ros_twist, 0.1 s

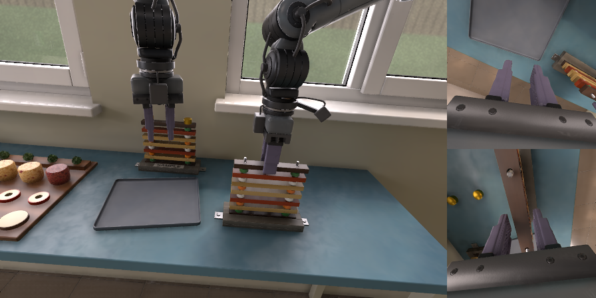R 277 7 169, 0 0 -100, -100 0 0, 36. L 276 252 223, 0 0 -100, 32 -95 0, 30. Base. Camera -188 110 429, 89 0 -45, 4 -100 6

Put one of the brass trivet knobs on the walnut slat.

right_twist: {linear: {x: 0.009, y: 0.001, z: 0.120}, angular: {x: 0.00, y: 0.00, z: 0.00}}
right_gripper: {position: 0.036}
left_twist: {linear: {x: 0.000, y: 0.000, z: 0.000}, angular: {x: 0.00, y: 0.00, z: 0.00}}
left_gripper: {position: 0.030}
cmd_vel: {linear: {x: 0.000, y: 0.000}, angular: {z: 0.00}}
